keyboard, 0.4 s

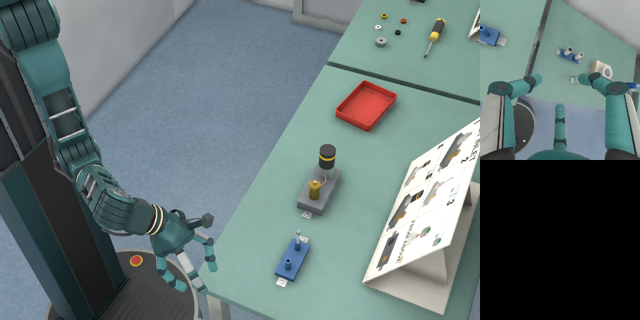R -138 1083 638, 42 81 -41, -62 -8 -78, 68, tips 0 -42 153, 37 21 153, -37 21 153. Base. Camera 1272, -4 75 67, 100 5 0

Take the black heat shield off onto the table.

> d1 B 0 0 12.8
